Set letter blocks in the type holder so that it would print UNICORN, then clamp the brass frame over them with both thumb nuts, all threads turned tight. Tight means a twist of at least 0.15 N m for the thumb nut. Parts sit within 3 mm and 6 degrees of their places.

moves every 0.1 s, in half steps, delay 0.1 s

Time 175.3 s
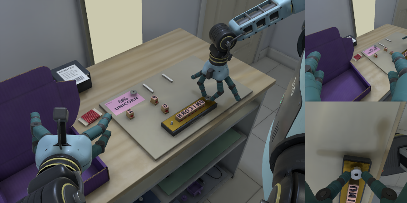C543 R561666438500600499568499427112t519408615i519592615m481517633r481483633e628576448 L469601340486534593599512510112t519566631i519434631m481434631r481566631e519617236

R509502473500664498500
R503502472500662498500
R497502473500662500500
R490502474500662500500
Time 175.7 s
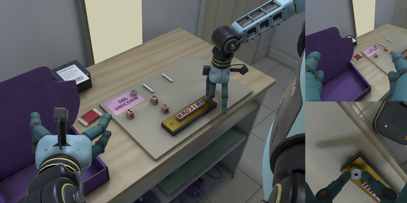C543 R562666434500600500475499403112t519408615i519592615m481517633r481483633e629575448 L469601340486534593599512510112t519566631i519434631m481434631r481566631e519617236

R488502478500654500500
R491502484500614498500
R493502491500566500500
hold
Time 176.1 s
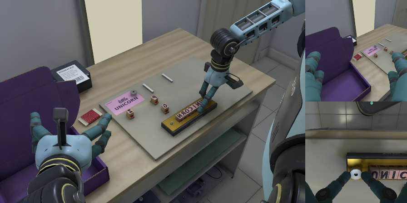C543 R560666431500600500421500438112t519408615i519592615m481516633r481483633e627577449 L469601340486534593599512510112t519566631i519434631m481434631r481566631e519617236

hold
hold
hold
Rm500505500r500497500
Rm500504500r500496500
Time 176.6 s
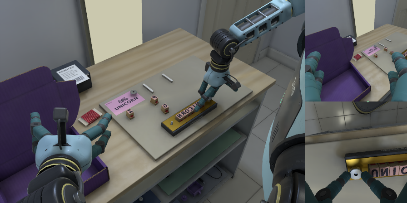C543 R560666431499600500417500444112t519408615i519592615m481517633r481482634e627578449 L469601340486534593599512510112t519566631i519434631m481434631r481566631e519617236

Rr500495500
Rm500503500
Rr500501500
hold
